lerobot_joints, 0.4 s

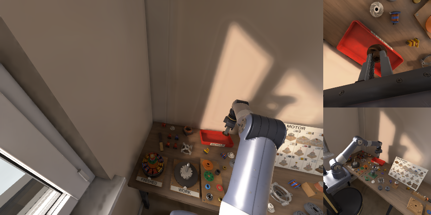R joints 10 57 45 0 77 -76, 663 -106 172, 0 0 -100, -91 40 0, 15. Torso joints 523. Base. Camera 26 180 764, 77 24 -59, 30 -95 0
{"j1.pos": 10.0, "j2.pos": 57.4, "j3.pos": 45.4, "j4.pos": 0.0, "j5.pos": 77.2, "j6.pos": -76.2, "grip.pos": 14, "t1.pos": 522.7, "forward.pos": 0.0, "left.pos": 0.0, "turn_left.pos": 0.0}

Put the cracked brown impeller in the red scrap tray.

{"j1.pos": 7.6, "j2.pos": 70.3, "j3.pos": 34.3, "j4.pos": 0.3, "j5.pos": 74.9, "j6.pos": -74.9, "grip.pos": 0, "t1.pos": 522.8, "forward.pos": 0.1, "left.pos": 0.1, "turn_left.pos": 0.0}
